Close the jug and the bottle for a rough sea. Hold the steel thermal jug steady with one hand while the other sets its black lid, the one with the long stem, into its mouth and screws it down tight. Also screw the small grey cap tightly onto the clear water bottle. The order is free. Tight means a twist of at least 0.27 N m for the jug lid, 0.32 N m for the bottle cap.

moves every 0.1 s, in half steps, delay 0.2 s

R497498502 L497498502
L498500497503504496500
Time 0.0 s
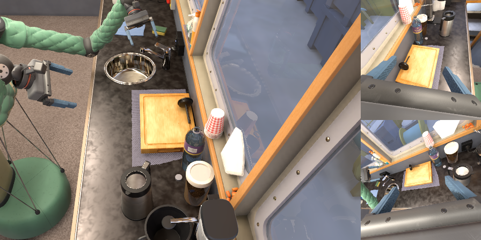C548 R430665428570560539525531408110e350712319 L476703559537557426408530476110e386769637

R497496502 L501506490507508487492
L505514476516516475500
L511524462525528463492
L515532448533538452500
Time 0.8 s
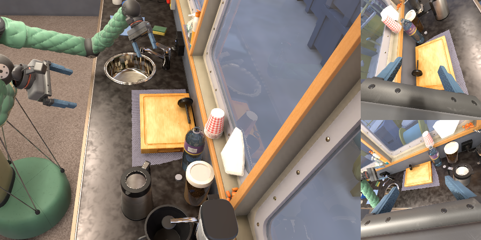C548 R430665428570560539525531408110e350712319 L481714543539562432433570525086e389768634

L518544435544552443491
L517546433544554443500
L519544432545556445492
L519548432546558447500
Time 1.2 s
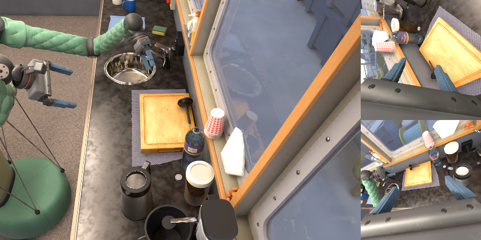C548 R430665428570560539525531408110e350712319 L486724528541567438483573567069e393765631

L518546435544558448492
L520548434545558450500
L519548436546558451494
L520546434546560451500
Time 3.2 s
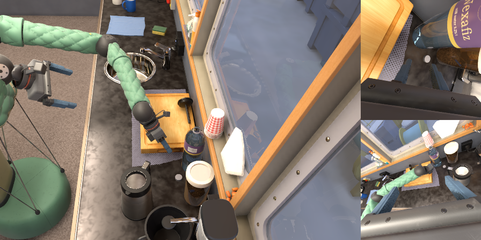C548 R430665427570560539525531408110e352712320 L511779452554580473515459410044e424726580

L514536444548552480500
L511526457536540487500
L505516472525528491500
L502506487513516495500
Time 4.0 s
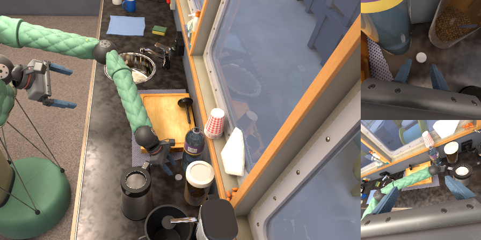C548 R430665428570560539525531408110e352712320 L515789438557580481468500405044e426720559

hold
L496496500
L495494503
hold
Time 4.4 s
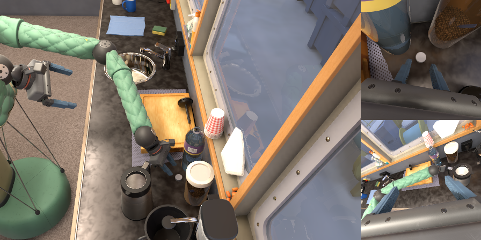C548 R430665427570560539525531408110e352712320 L515789438557580481469500405044e426720559

hold
L497496502
hold
hold
L504504500
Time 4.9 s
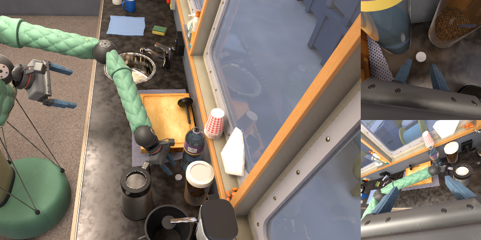C548 R430665428570560539525531408110e352712320 L515788438557580481469500405044e426720560

L512514498
L519528494e494520453
L527536492501500497497e490528446
L526534493501500497497e489536447
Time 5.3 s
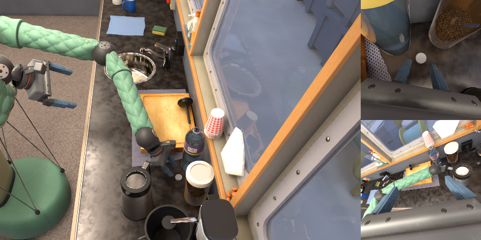C548 R430665428570560539525531408110e352712320 L517792437556580481469499405044e425722556

L519530494e490534449
L514520497
L508510498
L502502499
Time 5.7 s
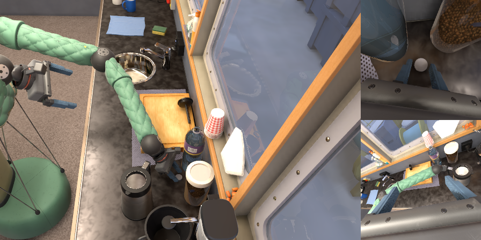C548 R430665427570560539525531408110e352712320 L523800435557580481469500405041e424726550

hold
L499498503
L499498503500500500460
hold
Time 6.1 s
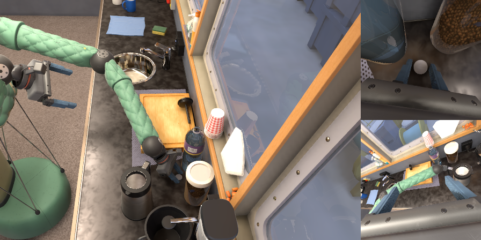C548 R430665428570560539525531408110e352712320 L523800435557580481469500405041e424727549

hold
hold
hold
hold
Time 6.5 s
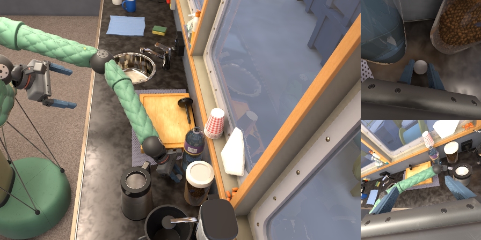C548 R430665427570560539525531408110e352712320 L523800435557580481468500405031e424727549

L497496504
L495490503
L490482503
L485468506
L478456510
L470448517504498503500
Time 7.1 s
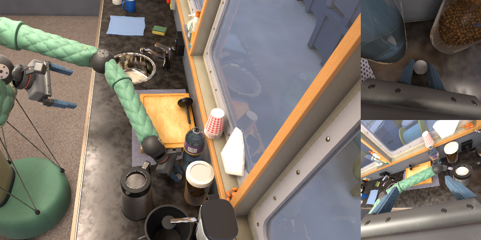C548 R430665427570560539525531408110e352712320 L523799435557580481469500405031e424725551

L461448529508494502500
L454450542512488505500
L448454554518484508500e505460513
L451454560518482508500e504458511
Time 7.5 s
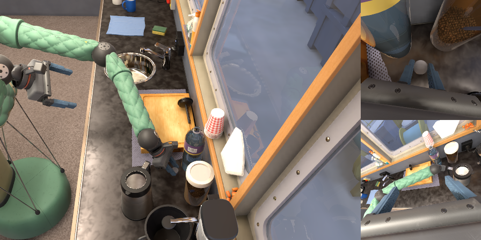C548 R430665428570560539525531408110e352712320 L516788440557581486471504404031e426717559

Re497508499 L459448557517482506500
L476436548512486505500
L494424533506492503500
L513408520498498501500
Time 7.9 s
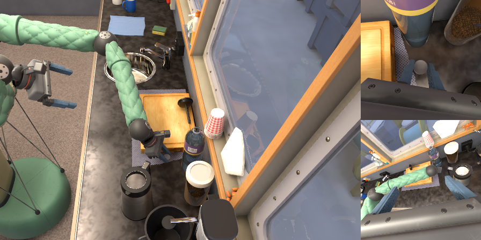C548 R430665428570560540525531408110e352712320 L507778451554584503483514402031e427707565

L525402511494502497500e498460505
Re495502498 L531394506490504494500
L534392504488506495500
L534392504488506495500
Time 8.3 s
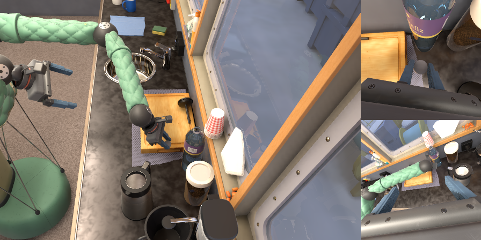C548 R430665428570560539525531408110e352712320 L510759455555584502484512402031e427697569

L532398505488506495500
L531406503490506494500
L533420502490504494500
L531442499493504495500
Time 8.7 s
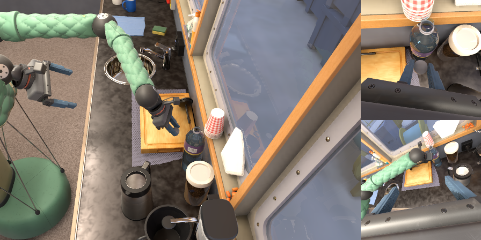C548 R430665428570560539525531408110e352712320 L518737455557582492480504402031e426690572

L524464498495502498500
L518484499
L512496500499500498500
hold
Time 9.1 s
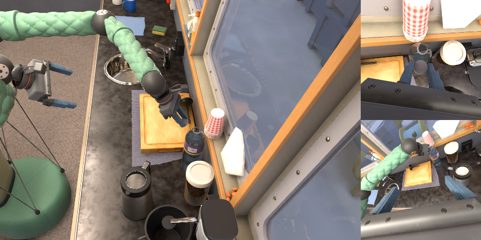C548 R430665428570560539525531408110e352712320 L525727455558580487478500402031e426688570

hold
hold
hold
L503498501
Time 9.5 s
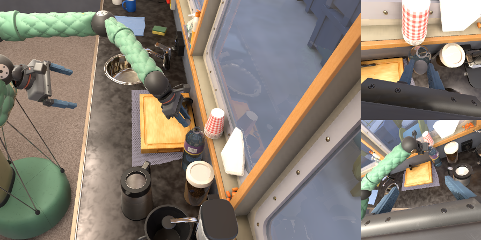C548 R430665428570560539525531408110e352712320 L526728455559580487478500402031e426688570

L509498500e501508469
L517500497e503508460
L525500495e501512453
L530504492e499518450
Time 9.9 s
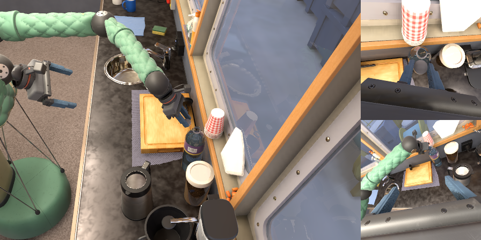C548 R430665428570560539525531408110e351712319 L528728454559580487478500402031e426688568

L535504492
L529504495
L520508495
L511508499
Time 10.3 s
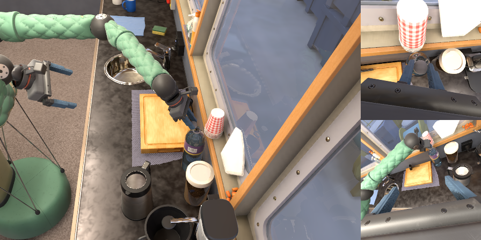C548 R430665427570560539525531408110e352712320 L535729452558580487478500402031e426690561

L504506500
L501506502
L497506502
L497504502
